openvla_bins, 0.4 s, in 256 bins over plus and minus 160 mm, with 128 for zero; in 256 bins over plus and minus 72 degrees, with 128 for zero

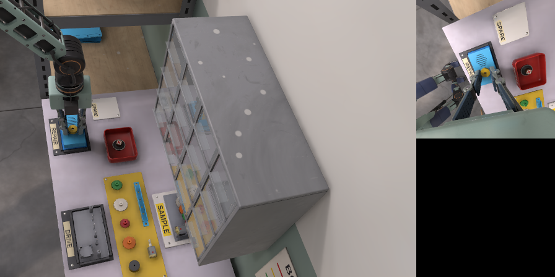R -365 -31 1153, -22 53 82, 95 -6 30, 24. Base. Camera 1059, 22 -53 -81

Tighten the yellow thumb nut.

128 128 129 110 171 193 1 128 128 128
